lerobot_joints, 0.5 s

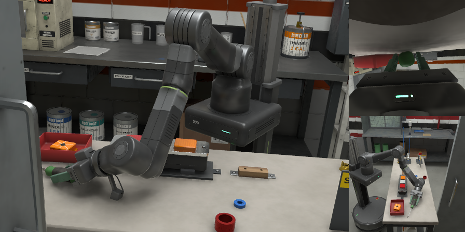R joints -11 75 64 -73 68 -45, 747 -87 17, 20 -86 -46, 97 23 0, 49. Torso joints 527. Base. Camera 1318 695 546, -75 -56 -36, -62 79 5
{"j1.pos": -11.1, "j2.pos": 75.2, "j3.pos": 63.9, "j4.pos": -72.9, "j5.pos": 68.3, "j6.pos": -44.8, "grip.pos": 45, "t1.pos": 526.8, "forward.pos": 0.0, "left.pos": 0.0, "turn_left.pos": 0.0}

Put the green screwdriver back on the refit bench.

{"j1.pos": -10.3, "j2.pos": 72.9, "j3.pos": 64.2, "j4.pos": -66.6, "j5.pos": 63.5, "j6.pos": -49.7, "grip.pos": 51, "t1.pos": 526.8, "forward.pos": 0.0, "left.pos": 0.1, "turn_left.pos": 0.0}
